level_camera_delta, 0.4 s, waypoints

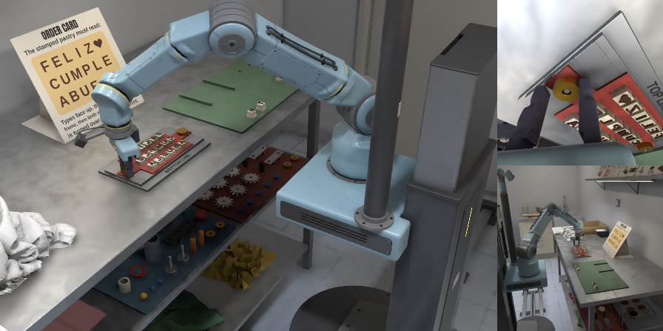R -315 851 1321, 0 100 1, -48 -1 88, 35. Base. Camera 1739, -1 55 84, 100 1 0

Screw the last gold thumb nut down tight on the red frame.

R492500490500397500500 B500500500
